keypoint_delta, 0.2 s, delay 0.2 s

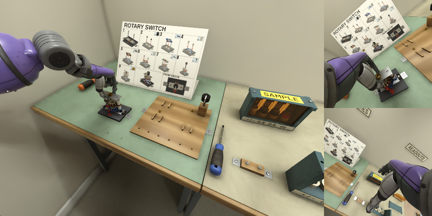R 189 -31 170, 0 100 0, 42 0 91, 96, tips 15 -12 123, 21 106 124, 4 106 125, -13 107 122. L -199 311 422, -1 100 1, -42 1 -91, 14, tips 15 -28 124, 16 -68 125, 6 -45 62, -10 -43 55. Base. Head 25 42. Camera 394, 0 67 74, 100 0 0

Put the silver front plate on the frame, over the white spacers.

R500500500 L500503499506500514494500488t501490498i501510498m500500500r500500500 B500500500
